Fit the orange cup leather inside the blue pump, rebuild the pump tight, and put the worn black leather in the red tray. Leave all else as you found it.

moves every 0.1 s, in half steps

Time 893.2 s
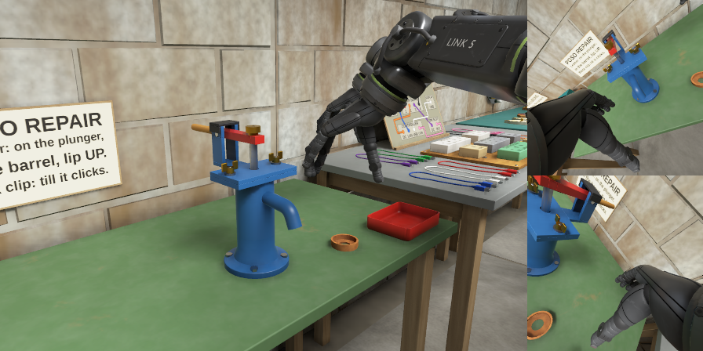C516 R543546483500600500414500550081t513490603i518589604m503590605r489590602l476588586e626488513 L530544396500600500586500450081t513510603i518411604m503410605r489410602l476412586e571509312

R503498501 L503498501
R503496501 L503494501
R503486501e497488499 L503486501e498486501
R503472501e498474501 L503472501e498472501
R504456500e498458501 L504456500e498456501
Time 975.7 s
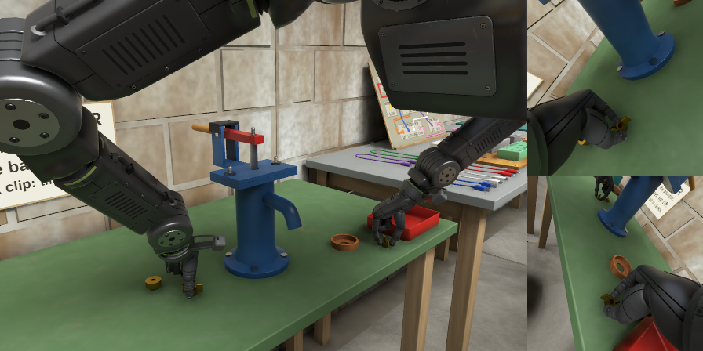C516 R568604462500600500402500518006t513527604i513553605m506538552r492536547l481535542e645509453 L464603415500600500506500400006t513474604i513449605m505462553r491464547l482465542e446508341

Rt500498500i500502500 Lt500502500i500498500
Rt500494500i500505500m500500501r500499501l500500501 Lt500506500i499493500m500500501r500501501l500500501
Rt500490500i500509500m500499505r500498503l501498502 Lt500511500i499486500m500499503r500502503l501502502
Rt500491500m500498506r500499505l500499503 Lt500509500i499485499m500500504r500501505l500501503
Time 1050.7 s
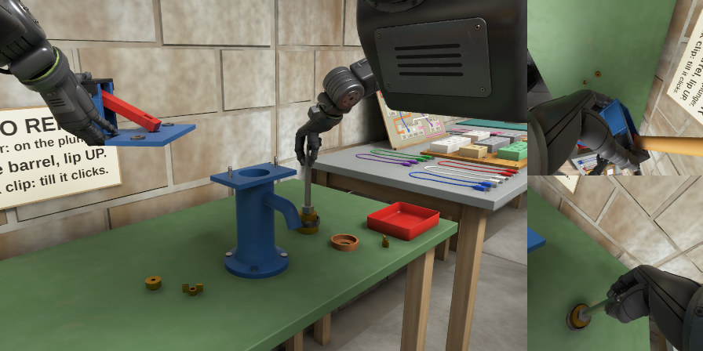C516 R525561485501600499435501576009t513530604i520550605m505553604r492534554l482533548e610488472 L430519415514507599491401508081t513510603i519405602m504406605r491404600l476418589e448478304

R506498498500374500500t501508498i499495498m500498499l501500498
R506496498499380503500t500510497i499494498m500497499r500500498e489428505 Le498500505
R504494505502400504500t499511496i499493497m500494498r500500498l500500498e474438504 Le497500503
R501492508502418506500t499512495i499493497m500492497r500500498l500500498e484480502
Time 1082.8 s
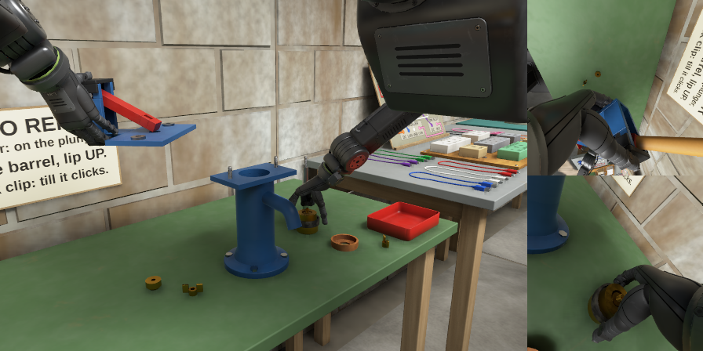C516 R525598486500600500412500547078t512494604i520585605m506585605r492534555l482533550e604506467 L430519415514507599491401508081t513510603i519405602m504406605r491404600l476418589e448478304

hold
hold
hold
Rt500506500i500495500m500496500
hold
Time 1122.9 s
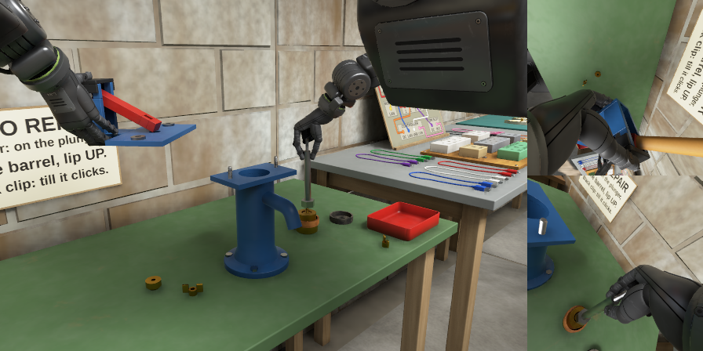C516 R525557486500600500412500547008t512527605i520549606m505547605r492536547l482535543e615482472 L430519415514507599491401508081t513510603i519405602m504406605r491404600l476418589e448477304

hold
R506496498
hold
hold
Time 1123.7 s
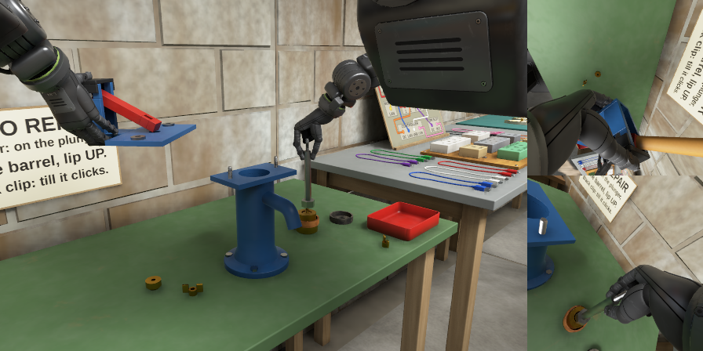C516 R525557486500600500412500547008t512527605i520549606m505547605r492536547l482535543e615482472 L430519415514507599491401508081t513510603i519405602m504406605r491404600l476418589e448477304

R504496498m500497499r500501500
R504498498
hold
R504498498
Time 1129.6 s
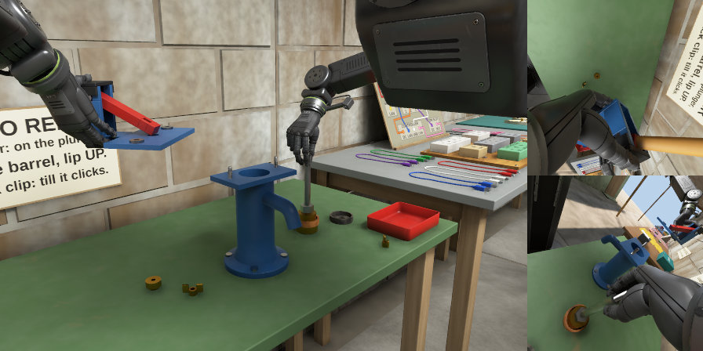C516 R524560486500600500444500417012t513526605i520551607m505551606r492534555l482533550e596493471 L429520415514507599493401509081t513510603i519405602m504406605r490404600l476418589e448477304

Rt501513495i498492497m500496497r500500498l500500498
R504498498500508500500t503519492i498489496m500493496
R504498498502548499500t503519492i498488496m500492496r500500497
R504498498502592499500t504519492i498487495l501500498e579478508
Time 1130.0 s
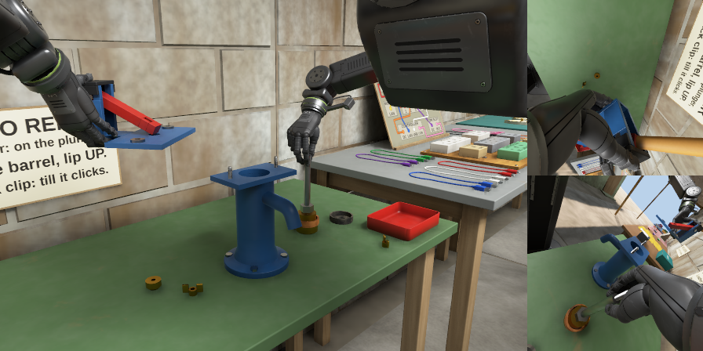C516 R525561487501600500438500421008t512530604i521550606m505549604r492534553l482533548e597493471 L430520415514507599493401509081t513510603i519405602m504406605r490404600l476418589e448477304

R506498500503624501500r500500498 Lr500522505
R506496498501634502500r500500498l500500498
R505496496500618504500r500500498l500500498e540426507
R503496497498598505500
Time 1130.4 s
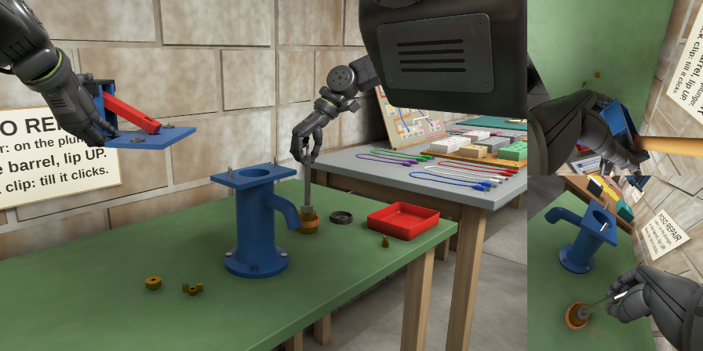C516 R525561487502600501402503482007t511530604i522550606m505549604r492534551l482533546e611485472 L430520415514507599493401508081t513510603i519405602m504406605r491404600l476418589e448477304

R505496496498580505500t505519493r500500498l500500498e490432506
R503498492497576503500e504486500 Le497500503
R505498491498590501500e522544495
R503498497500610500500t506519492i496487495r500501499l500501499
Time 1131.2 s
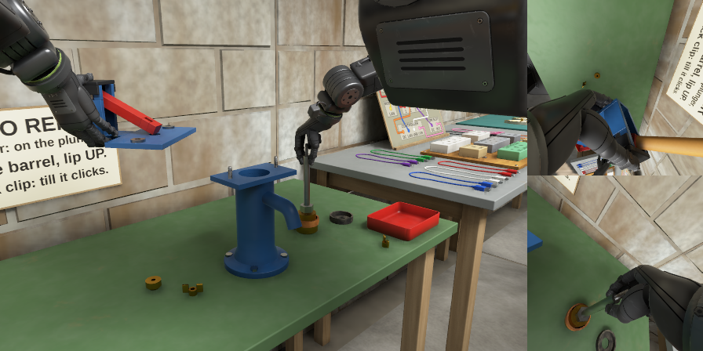C516 R525561486501600499441501581007t512530604i521550606m505549604r492534548l482534543e609490472 L430520415514507599493401509081t513510603i519405602m504406605r491404600l476418589e448477304

Rt502506498i499496498m500498499
Rt500499500i500501500m500501500l500499500
R506498500t500499500i500501500l500499500
R504498500500494500500t500499500i500502500m500502500e496492502
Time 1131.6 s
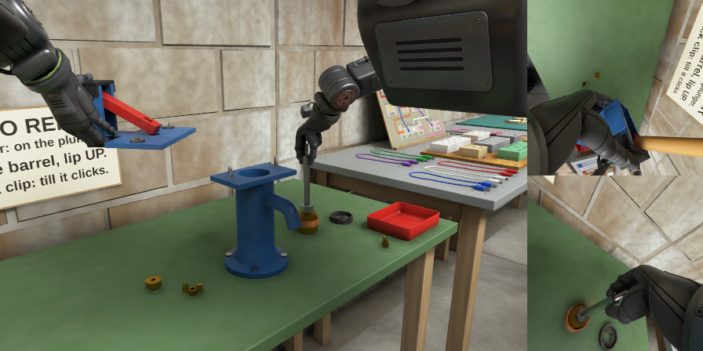C516 R525560486500600500454500589011t511527604i521551606m505550604r492534548l482534543e608491471 L430520415514507599493401508081t513510603i519405602m504406605r491404600l476418589e448477304

R504498498500456500500t501499500i500502500m500503500e516484502
R504498498500414500500t501496500i500505500m500505500r500500501l500500501
R506498498500386500500t502496500i499504500r500499502l500500502e538456504
R508498499501380502500m500503501r500499505
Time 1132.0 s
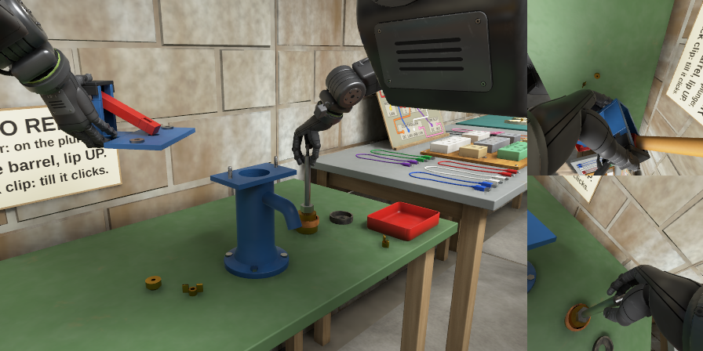C516 R525561486502600499430502572018t512524604i521555606m505554604r492534549l481534544e613487472 L429520415514507599493401508081t513510603i519405602m504406605r491404600l476418589e448477304

R506496500500388504500t501499500l501499505
R503494503502404504500l501499504
R500492506502416504500r500500502
R500494506502420504500l500500502
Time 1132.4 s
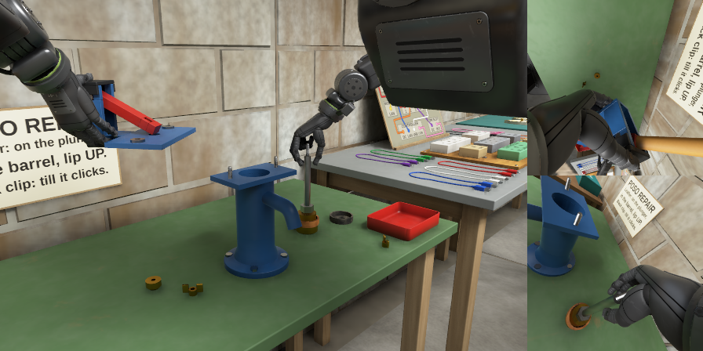C516 R525561486502600500401502510022t513522604i520556606m505556605r492533553l482533549e611479473 L430520415514507599493401508081t513510603i519405602m504406605r491404600l476418589e448477304

R503496501501404502500
R506496498499384503500r500500501
R504496494497368503500
R502496495497362503500t500501500i499497500m500498500e390542489
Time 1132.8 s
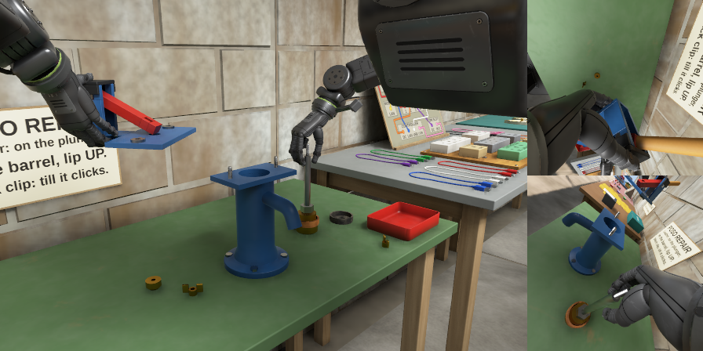C516 R525561487502600501413502450021t513522604i520556606m505556605r492533555l482533550e607490472 L430520415514507599493401509081t513510603i519405602m504406605r491404600l476418589e448477304

R500496494497396503500t500505500i499494500m500495500
R500496496499440503500i500494500m500495500
R505496496t500504500i500494500m500495500
Rt500504500i500499499m500496500
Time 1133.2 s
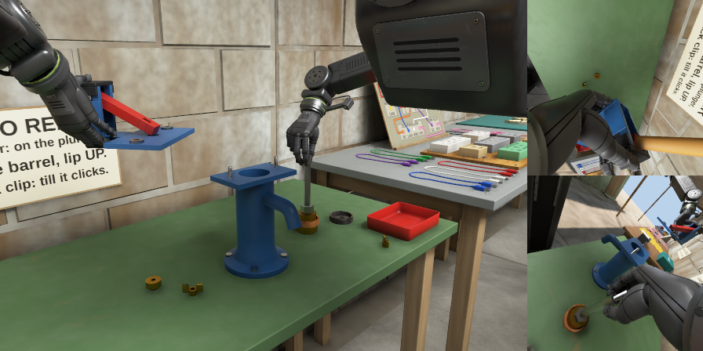C516 R524561486500600500445500417013t513526604i520552606m505551605r492533555l482533550e595493471 L429520415514507599493401509081t513510603i519405602m504406605r491404600l476418589e448477304

Rt500505499i499496499m500498499
Rt501510496i499493497m500496497r500501498l500500498
Rt502513495i498491497m499494497r500500497l501500498
hold
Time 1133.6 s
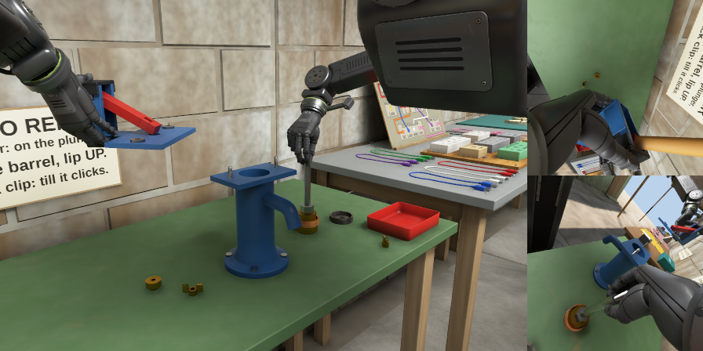C516 R525561486500600500445500416009t512529604i520551605m505549604r492534553l482533549e595493471 L430520415514507599493401509081t513510603i519405602m504406605r491404600l476418589e448477304

Rt502513496i498490497m500494498r500500498l501500498 Lr499522505
Rr500500498
Rr500500498l500500498
Rr499500498l500500498
hold
R506498498500502500500r500501498l500500498
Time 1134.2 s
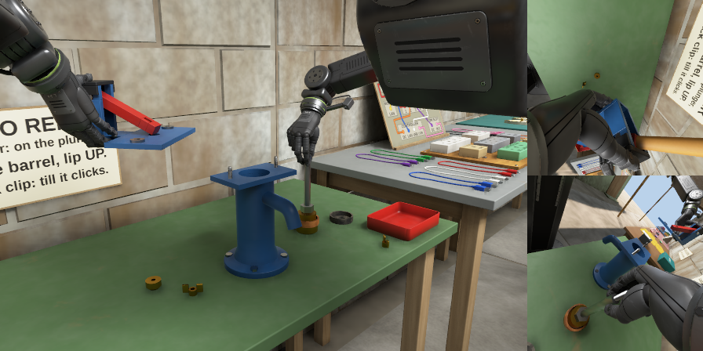C516 R525561486500600500445500416008t512529604i520551606m505548605r492533550l482533545e595493471 L430520415514507599493401508081t513510603i519405602m504406605r490404600l476418589e448477304

R506498500500534500500
R506498500500578500500
R506498500500616500500e593470509
R506498500503634501500t503516494i498489496m499494497r499501499l500501499
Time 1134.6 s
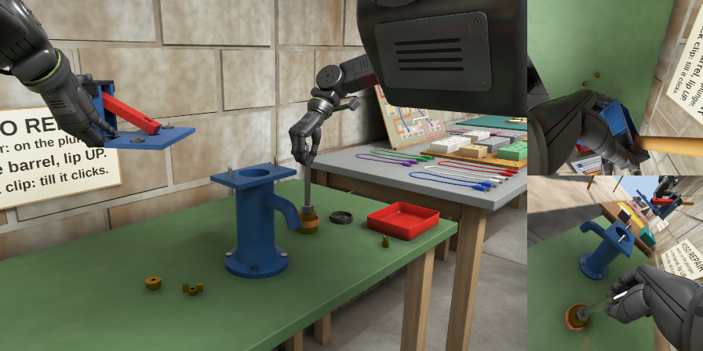C516 R525561487502600501414502449008t512529604i520550606m505548605r492534548l482533544e604491472 L430520415514507599493401508081t513510603i519405602m504406605r490404600l476418589e448477304

R506498498501624502500t504518494i498488496m499493497e553428508
R505498496500602504500
R505498496498584505500t504517493m500494497r500501499l500501500e492424506 Lr500522505
R504498494497574503500i497488495e494458502 Le498492505
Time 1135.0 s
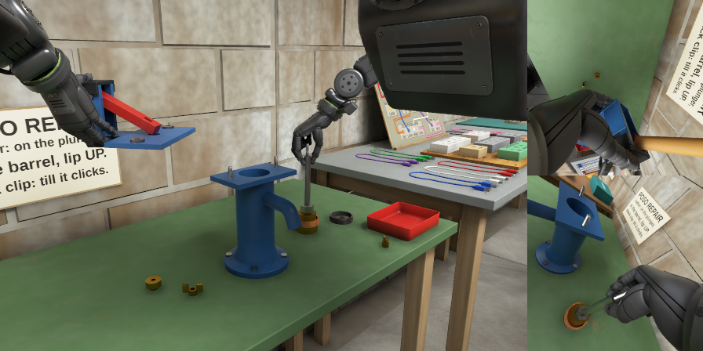C516 R525561487502600501400502507007t512529604i521550606m505547604r491535547l482534543e610478473 L430520415514507599493401508081t513510603i519405602m504406605r491404600l476418589e448477304

R503500492496582502500e522530495
R504500494499598503500
R504498500503618501500m500496498l500501499e508574492
R504498505503632503500
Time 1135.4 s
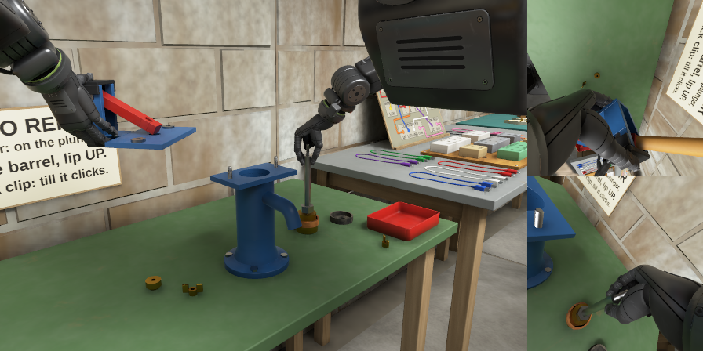C516 R525561486502600499420502560007t512529604i521550605m505547604r492536547l482535543e614484472 L430520415514507599493401508081t513510603i519405602m504406605r491404600l476418589e448476304

R501498502503620503500e449544497
R500496500503578503500
Rt502510497i498493498m500497499
Rt500501500i500499500m500499500
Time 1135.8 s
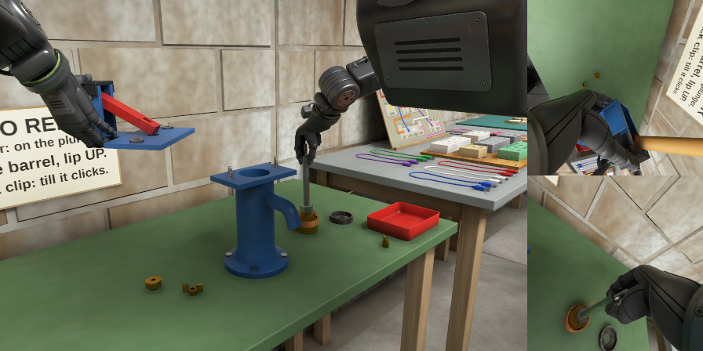C516 R524561486500600500453500588008t512529604i521551606m505547604r492536547l481536542e608490472 L429520415514507599493401509081t513510603i519405602m504406605r491404600l476418589e448477304

R506498500t500499500i500501500m500501500
R506498500500500500500t501499500i500502500m500502500
R504498500500478500500t501499500i500502500m500503500
R504498498500434500500t501498500i500503500m500503500
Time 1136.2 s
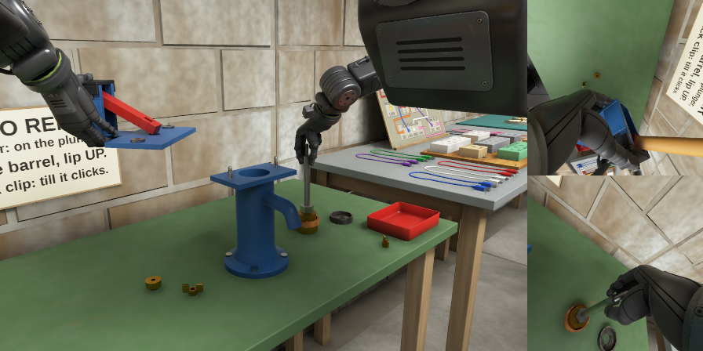C516 R525561486500600500451500587012t511526604i521552606m505549604r492536547l481536542e608490472 L430520415514507599493401508081t513510603i519405602m504406605r491404600l476418589e448477304

R503498497500398500500t501497500i500504500m500504500
R505500496498382501500t501497499e526450505
R505498496498382501500t501499500m500503500r500500501l500499501
R504494500499396503500m500502500r500499503l500500502
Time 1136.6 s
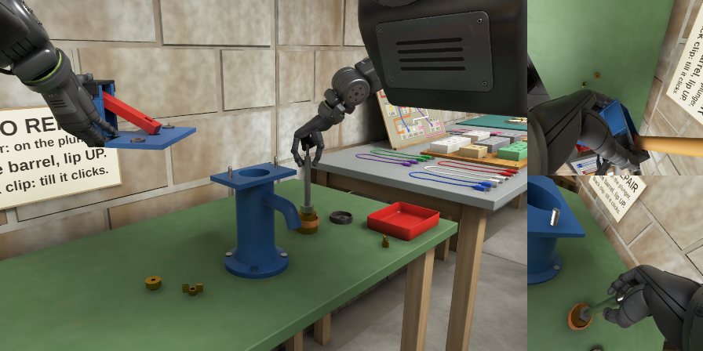C516 R525562485503600499406503534020t512523604i521556606m505554604r492536547l481535543e613483472 L430520415514507599493401509081t513510603i519405602m504406605r491404600l476418589e448477304

R502492506502412506500m500502500l501498504
R500492506502422506500r500500503
R501494502502418504500i499500499r500500503l500500502
R504498498501398502500m500501501r500500503l500500501
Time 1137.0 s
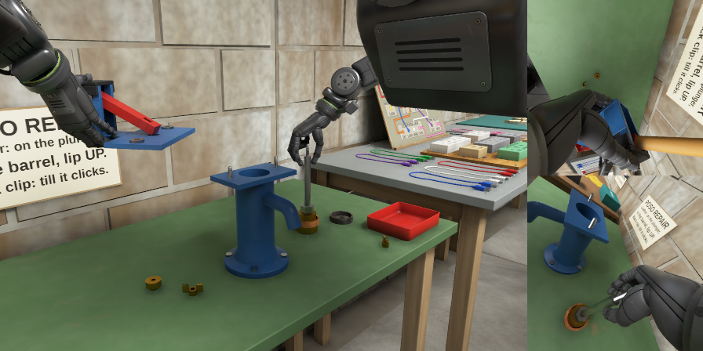C516 R525561487502600501401502486020t513523604i521556605m505555604r492535551l482534546e611482473 L430520415514507599493401509081t513510603i519405602m504406605r491404600l476418589e448477304

R503498497499376503500t500499501i499500500l500500501
R502498495497362503500t500499500r500500502l500500502e405554489
R499496492497372503500t500503500i500497500m500497500r500499503l501499503
R500494494497414503500t500506500i500495500m500495500
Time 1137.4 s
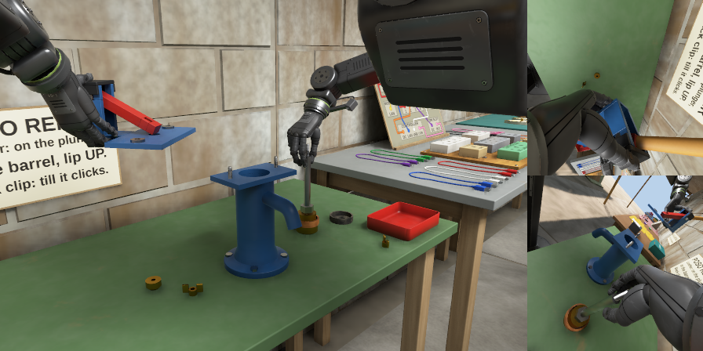C516 R524561486500600500437500422018t513524604i520555605m505555605r492534555l482533549e600492471 L430520415514507599493401509081t513510603i519405602m504406605r491404600l476418589e448477304

Rt500505500i500495500m500495500
Rt501500500i500495500m500495500
R507498497502498499500t500502499i500499499m500499499
Rt501508498i499498499m500498499r500500499l500500499
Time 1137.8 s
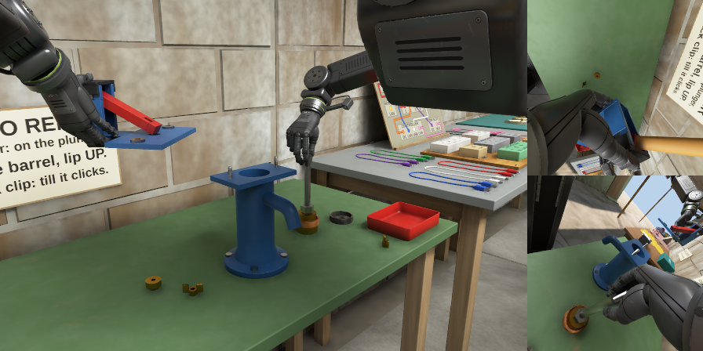C516 R524561486500600499446499416013t513525605i520551605m505550605r492534555l482533550e595493470 L430520415514507599493401508081t513510603i519405602m504406605r491404600l476418589e448477304

R504498498502516499500t501513496i499496498m500497498r500500497l500500498
R504498498502556499500t501511497
R504498498500598500500t501510497i499494498l501500498e584478509
R507498497501628502500t502511497i499493498m500497499r500500498l501500498
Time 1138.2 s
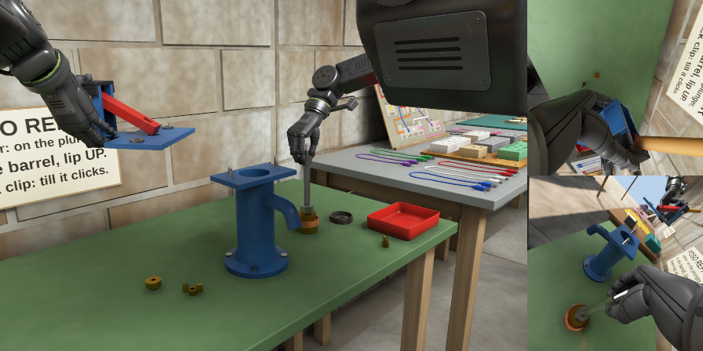C516 R524561486501600501425502433009t511529604i520551605m505548604r492534553l482533548e602492471 L429520415514507599493401508081t513510603i519405602m504406605r491404600l476418589e448477304

R505496496501632502500t504513496i498492498m500496499r500500498e567438509 Lr499522505
R504496494500612504500t505515495i498491497m500496498r500500498l500500498e532424509
R500496496498590505500t505517494i498490497m500495498r500500498l500500498
R502498495498576505500r500500498e484434504
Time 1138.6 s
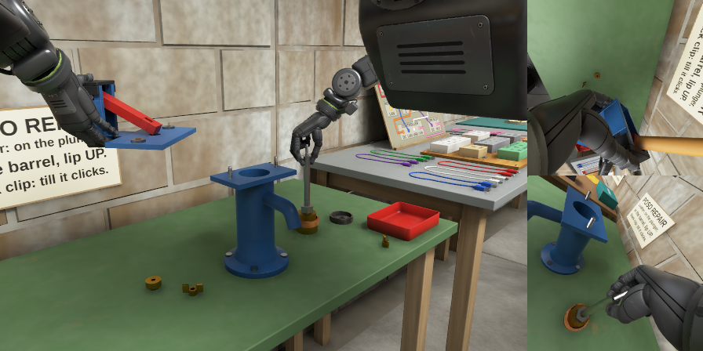C516 R524561486501600501400501501007t510529604i520550605m505547604r492534550l482533545e610480473 L430520415514507599493401509081t513510603i519405602m504406605r490404600l476418589e448477304

R503498492496572502500t506517494r500500498l500501498e502484499 Le498496505
R503500492498586501500i498490496r500501498e526544496
R504500498500606500500
R504498505503626501500
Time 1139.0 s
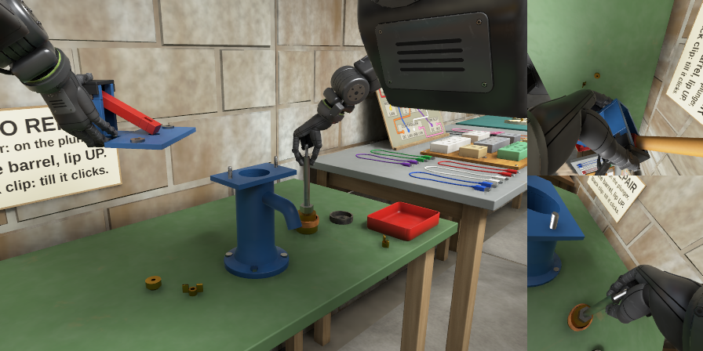C516 R525561485502600498414503551007t511530604i520551605m505547604r492534548l482534543e612481473 L430520415514507599493401508081t513510603i519405602m504406605r490404600l476418589e448477304

R502498506505634502500
R502498504505604502500t506516494r499501499l500501499e457542496
R501498502503560503500t506513495i498491497m500496498l500501500
R503498501503524501500t502506498i499496499m500498499r500501500 Lr500522505
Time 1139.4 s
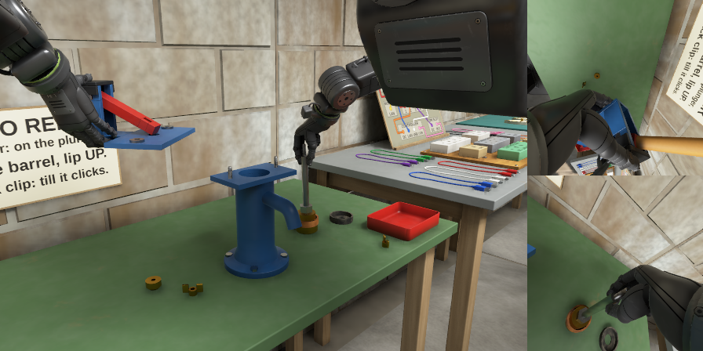C516 R524561486500600500452500588007t511530604i521551605m505547604r491535547l482535543e608489472 L429520415514507599493401508081t513510603i519405602m504406605r490404600l476418589e448477304

Rt499500500i500500499m500501500r501499501l500499501
R506498500t500499500i500501500m500502500l500499500
R504498500500496500500t500498500i500502500m500502500
R504498498500460500500t501498500i500502500m500503500
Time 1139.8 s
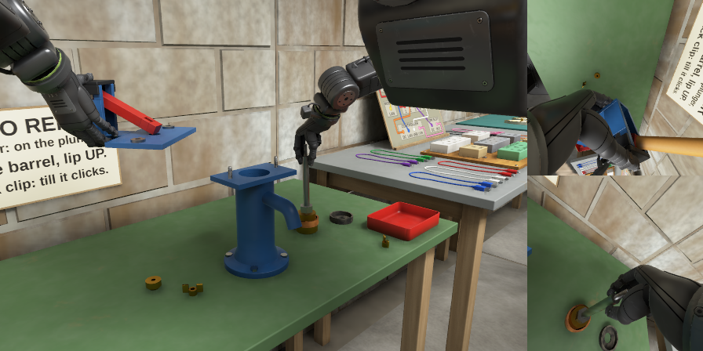C516 R524561486500600500452500588012t510527604i521553605m505549604r492534548l482534543e607490472 L430520415514507599493401508081t513510603i519405602m504406605r491404600l476418589e448477304

R504498498500416500500t501496500i500504500m500504500e536472503
R506498498500388500500i500502500m500504500
R507498497498382501500t501498500m500503500
R506496498499388503500t500499500l500500501
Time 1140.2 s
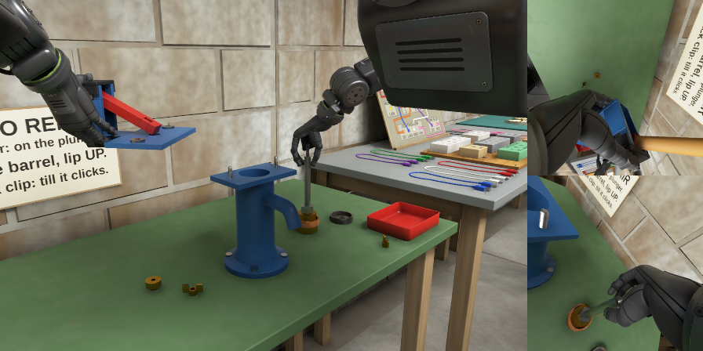C516 R524561485502600499414502551018t511524604i521556605m505553604r492534548l482534543e613484472 L430520415514507599493401508081t513510603i519405602m504406605r491404600l476418589e448477304

R504494505502404504500t501499500r500500502l501499503
R501492508502418506500
R500494506502426504500m500501501r500499502l500500503
R503496501501414502500i499501500r500499502l500500502
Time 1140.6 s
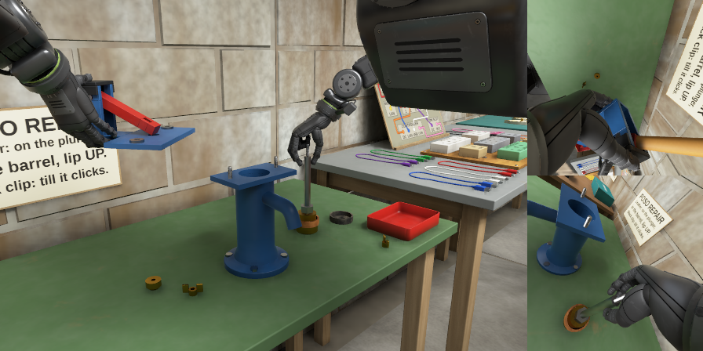C516 R524561486502600501400502495020t512523604i521556605m505555605r492534551l482533547e611480473 L429520415514507599493401509081t513510603i519405602m504406605r491404600l476418589e448477304

R506496498499392503500m500501501r499499502l500500502
R505496496499372503500m500501500e434566492
R502496495497360503500r500500502l500500501
R500496494497382503500t501504500i500495500m500495500r500501503l500500502
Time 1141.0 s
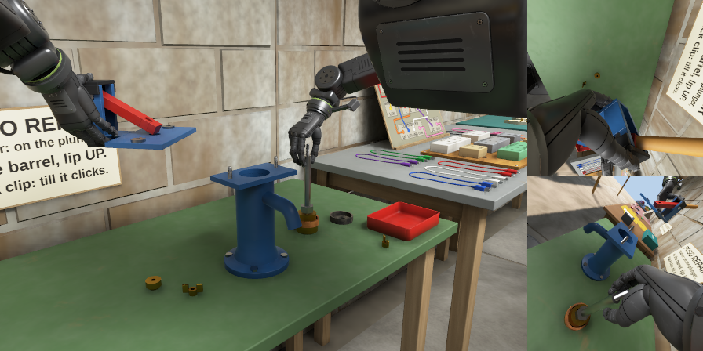C516 R524561486501600501429501430021t512523604i520556605m505556605r492533553l482533548e603491472 L430520415514507599493401509081t513510603i519405602m504406605r491404600l476418589e448477304

R501496493499428503500m500496500r500501503
Ri500495500m500495500
Rt500498500i500495500m500495500
R506498500500498500500t500502500i500499500m500499500
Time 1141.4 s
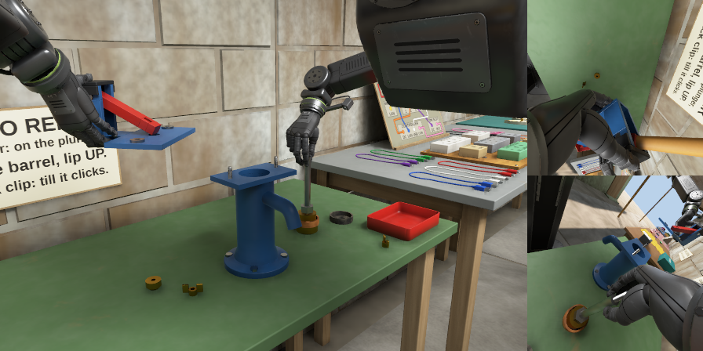C516 R524561486500600500446500416013t512525604i520551605m505550605r492534555l482533550e595493471 L430520415514507599493401509081t513510603i519405602m504406605r491404600l476418589e448477304

Rt501508498i499497499m500498499r500500499l500500499
R504498498t501511497i499497498m500498498r500500497l501500498
Rt501507498m500499499
Rt501507498i500495498m500498499r500500498l501500498
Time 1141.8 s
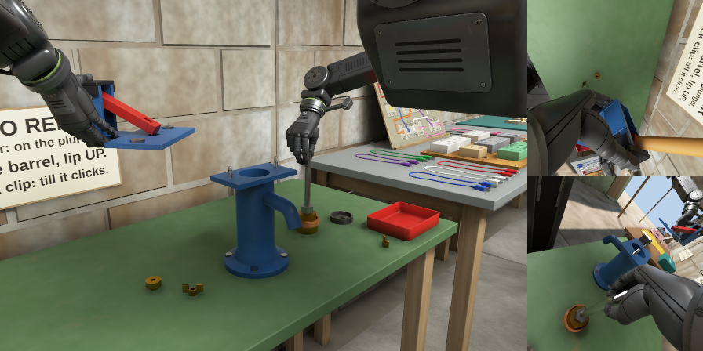C516 R524561486500600500446500416010t513527604i520551605m505548604r492534553l482533548e595493470 L430520415514507599493401509081t513510603i519405602m504406605r491404600l476418589e448477304

Rt501509498i499494498m500497499r500500498l500500498
Rt501511497i499493498m500496499r500500498
Rt501512497r500500498l500500498
Ri499492498r500500498
Rr500500498l500501498
Rt501512496r500500498
R504498498500520500500r500501498l500501498e510494503
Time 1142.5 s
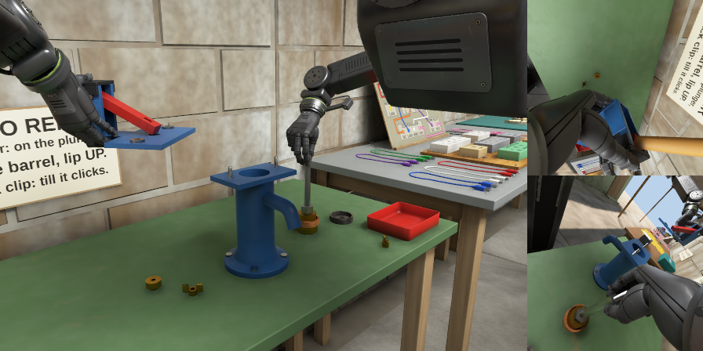C516 R524561486500600500446500416008t512528604i520550605m505547604r492534549l482534544e595493471 L430520415514507599493401508081t513510603i519405602m504406605r491404600l476418589e448477304

R504498498502564499500
R506498498502606499500
R506498498501632502500t503513496m500496498r499501499l500501499e593458509
R506498498500630504500t504514495i498491497m500495498
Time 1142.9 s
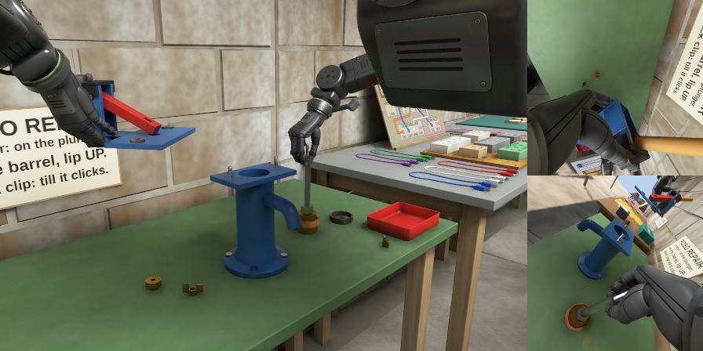C516 R524561486502600501412503452008t511528604i521550605m505547604r492535548l482535543e607489472 L430520415514507599493401508081t513510603i519405602m504406605r491404600l476418589e448477304

R503498497500610504500t505516494m500495497
R502498495500590504500t505517494i497490496m499494497r500501500
R503498492497578503500e494454502 Le499498507
R504500490496582502500e518518497
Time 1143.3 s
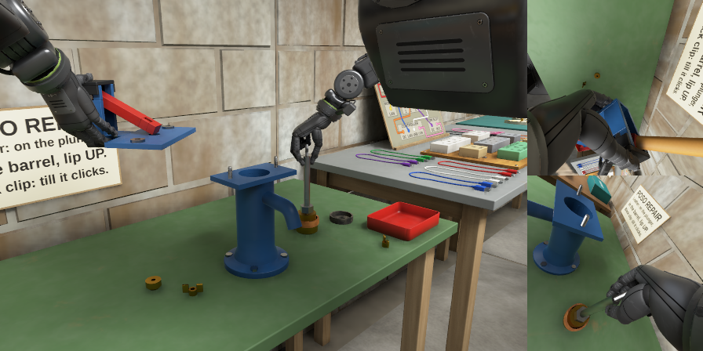C516 R524561486502600501400501510007t511528604i520549605m504546604r491536547l482535542e610477473 L430520415514507599493401508081t513510603i519405602m504406605r491404600l476418589e448477304

R504500494498598501500e529568492
R505500502501618502500
R503500507503632503500
R502498506505624502500
